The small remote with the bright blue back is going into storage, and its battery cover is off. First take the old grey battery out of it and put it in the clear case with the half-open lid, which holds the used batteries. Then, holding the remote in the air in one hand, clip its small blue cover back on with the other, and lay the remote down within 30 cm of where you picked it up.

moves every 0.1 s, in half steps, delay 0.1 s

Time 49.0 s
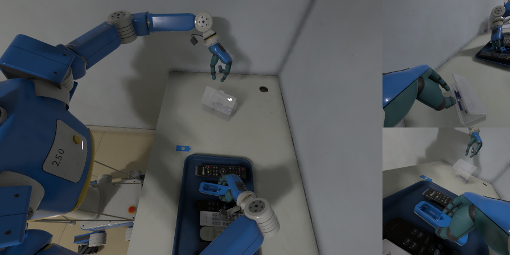C557 R519673292466594503509500600033t515523624i522572625m504571625e468621221 L522637403487595472409500542015t515473625i515431627m506457574e425594431

Lt500534497i501469496
hold
hold
Lt500504499
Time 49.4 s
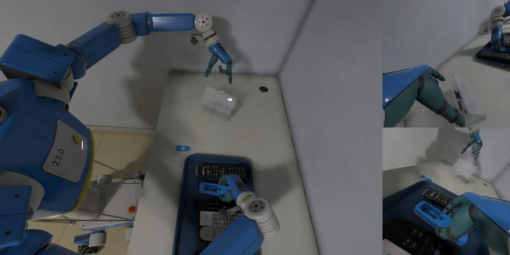C557 R519673292466594503509500600033t515523624i522572625m504571625e468621221 L522637403487595472409500542069t515510624i515396624m506457574e425595431

hold
L497496497500502498500t500495501i499510502
R498490500 L488496483503508497500t500488501i499518498
R498480500 L479496468503518495500t500487501
R498468500 L468496449503528495500t500488501i500513490
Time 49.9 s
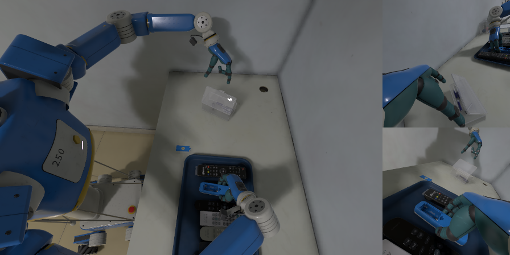C557 R519673292466594503509500600033t515523624i522572625m504571625e468621221 L521637401487595473410501545058t515506624i515409624m506457574e425595432

R499464498 L462496439504534493500i501512484
R498462500 L457496432504538491500t500497499i501511487
R498460501500498500500 L457496432504538491500t500500497i502509492
R495462505500496500500 L457496432504538491500t500497494i500502498
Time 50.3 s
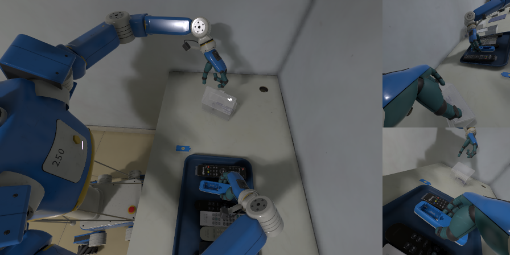C557 R519667292466594503509500600033t515523624i522572625m504571625e469619220 L514637390487597479423504563041t515496625i516424609m506457574e423595433

R494464507500494500500 L459496432504538491500t500491487i500503500
R491466510502494500500 L457496432506538491500t501489483i500501500e505500497
R491464512502492500500 L457496432506538493500t500490486e510502494
R490464514500492500500 L457496432504538491500t500493494e510500494
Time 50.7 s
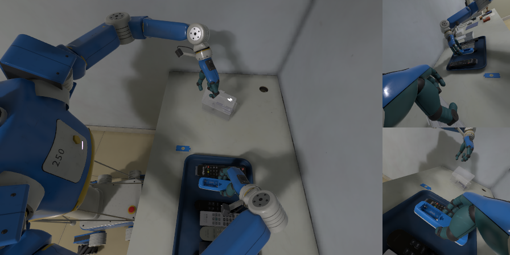C557 R518660294466594502505499600033t515523624i522572625m504571625e470616221 L506637376488598486444505583027t516484609i516427608m506457574e423596432

R491466512500492500500 L457496432504540491500t499501503i500503499m500500499
R491474510500492500500 L455498431504540491500t501497500i500501500m499500500
R494480509 L456500429504538493500t500499498i500502500m499500500
R497486505 L458508430504536493500t501495496i501503499m500500497
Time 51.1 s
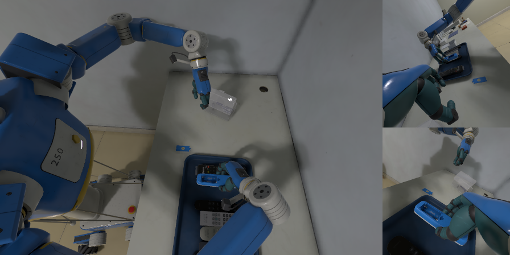C557 R517655297466594501500499600033t515523624i522572625m504571625e471614222 L499637365491599491464505593024t516482609i517429607m506457574e425596432

L461522434504534493500t501498498i500499500m501500500
L463540443504530493500
L465556450503524495500m500500502
L470564455503520495500e513528489
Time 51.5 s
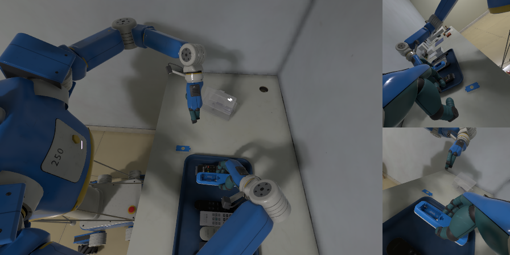C557 R516654297466594501500499600033t515523624i522572625m504571625e471613223 L492643354495600496485504599021t517478606i517428607m507457573e428600429

L470566455503520497500
L472564456503520497500
Rt501524493i499486497m501489496 L470566453501520496500
L471564458501518494500
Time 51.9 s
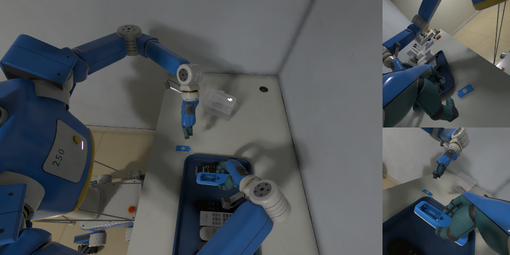C557 R516654297466594501500499600033t515523624i522572625m504571625e471614223 L487656345497600498498502600021t517479606i517428607m506457574e431605427

L473560460501518494500
L479548468503514497500
L485534478503510497500
L491516487
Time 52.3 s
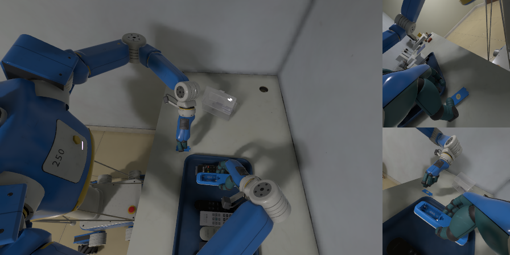C557 R516654297466594501500499600033t515523624i521572625m505571625e471614223 L483667338499600500509500600021t517479606i517428607m506457574e433612423

L493506494
L497498497498500500500
hold
hold
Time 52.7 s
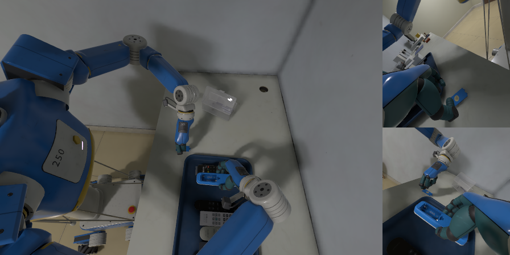C557 R516654297466594501500499600033t515523624i521572625m505571625e471614223 L482669337500600500511500599021t517479606i517428607m506457574e434614422

hold
hold
hold
L498498501
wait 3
L498516501
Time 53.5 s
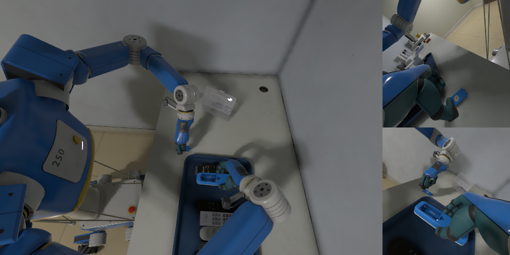C557 R516654297466594501500499600033t515523624i521572625m505571625e471614223 L482669338500600499510501599021t517479606i517428607m506457574e433614422

L497534503500502500500
L497542505
L497534503e499512496
L498522501
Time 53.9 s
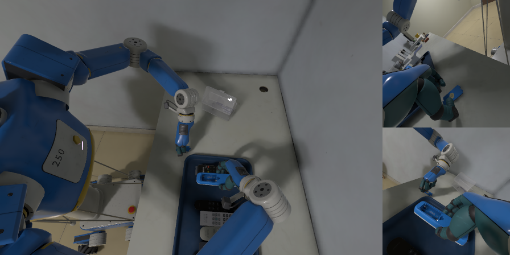C557 R516654297466594501500499600033t515523624i521572625m505571625e471614223 L482675338500600499511501599021t517479606i517428607m506457574e433617422

L498514501
hold
hold
hold
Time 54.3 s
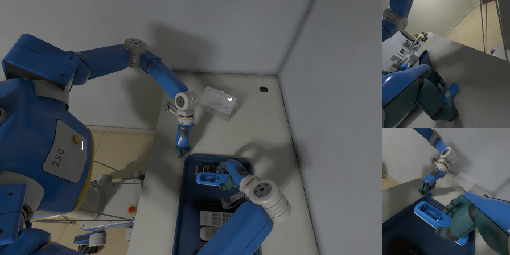C557 R516654297466594501500499600033t515523624i521572625m505571625e471614223 L481678338500600499511501599021t517479606i517428607m506457574e433617422

L498498500
L498502500
L498506500
L498510500
L498510500
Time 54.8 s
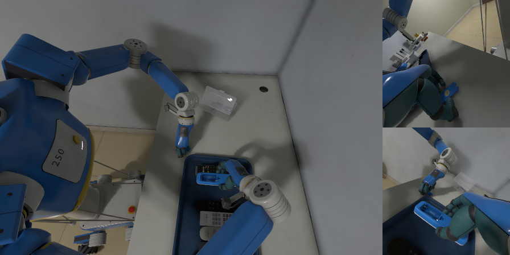C557 R516654297466594501500499600033t515523624i521572625m505571625e471614223 L482679339500600499511501599021t517479606i517428607m506457574e433618422

L498510500
L498508500
L498498500
Lt499500501
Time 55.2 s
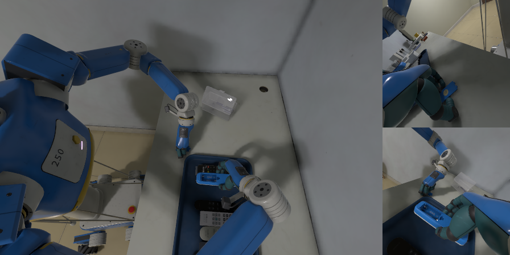C557 R516654297466594501500499600033t515523624i521572625m505571625e471614223 L482680338500600499511501599021t517479606i517428607m506457574e432619421

hold
Li499499501
L498498500
hold
Lt501494500i501505501
Lt501488500i501511501
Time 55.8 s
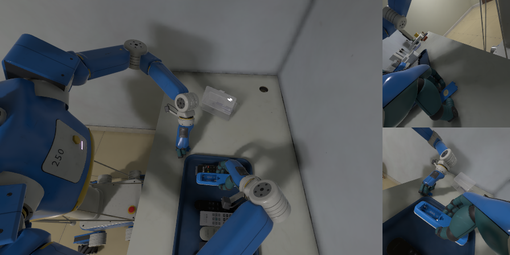C557 R516654297466594501500499600033t515523624i521572625m505571625e471614223 L481680338500600499511501599021t516479607i517428607m506457574e432619421

Li501512501
Lt501492500i501505500
Lt500503499i501501499
Lt500502498i501503497m500500498
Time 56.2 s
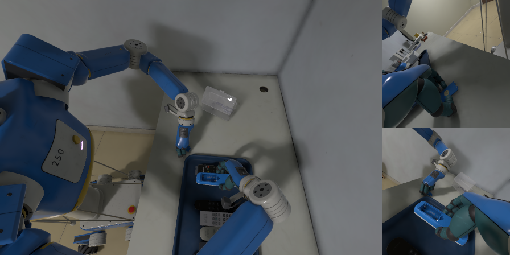C557 R516654297466594501500499600033t515523624i521572625m505571625e471614223 L482679338500600499511501599011t517472608i517435609m506457574e433618421

Lm500500497
Rt503524493m500489496 L498498500t500498499i500505499m500500497
Li500503499m500500497
Lm500500497
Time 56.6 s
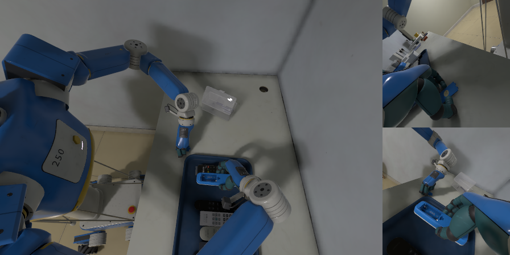C557 R516654297466594501500499600033t515523624i521572625m505571625e471614223 L482680338500600499511501599012t517474606i518436607m506456571e433619421

Lm500500497
Lm500500497
hold
hold
L498492500
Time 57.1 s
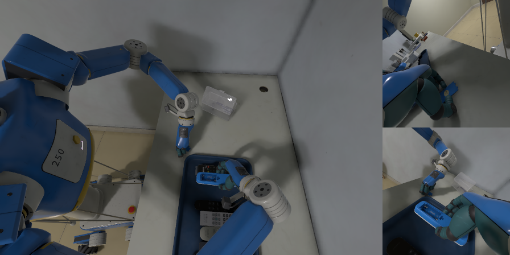C557 R516654297466594501500499600033t516523624i521572625m504571625e471614223 L482680338500600499511501599011t517472606i518436607m506456567e433618421

L498484500m500500501
L498472500
L498462500
L498450500m500500501
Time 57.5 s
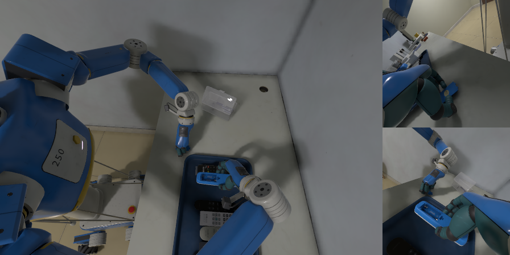C557 R516654297466594501500499600033t516523624i521572625m504571625e471614223 L481678338500600499511501599011t517472607i518436607m506456568e433618422

L500446500
L498460500
Rt501524493m500490497
hold
